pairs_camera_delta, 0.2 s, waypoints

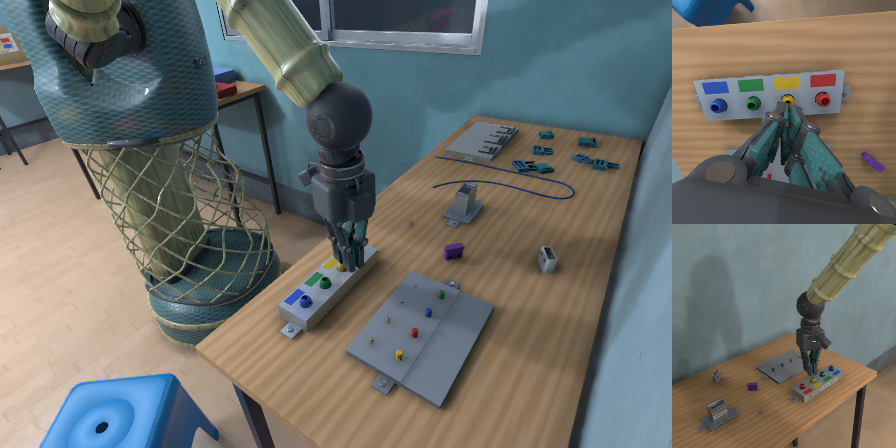R 21 50 616, 7 82 57, 84 -35 40, 4. Camera 465, -7 -82 -57

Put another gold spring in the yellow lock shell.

position x=-1 y=+3 z=+3 rotation rx=+0.0 ry=-0.6 rz=-0.1 grip=-4
